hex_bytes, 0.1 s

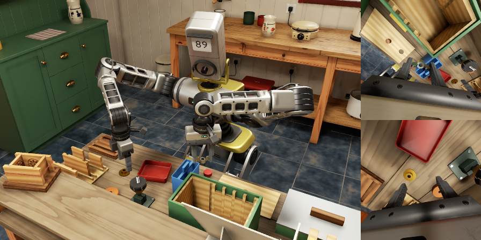R -233 802 999, 0 100 0, 48 0 -88, 76. L 59 685 867, 0 100 0, -100 0 -9, 44. Base. Camera 1687, -1 52 85, 100 2 0

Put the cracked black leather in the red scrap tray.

7DE9057087FF80174D4FD800800800800800800B1A800800800
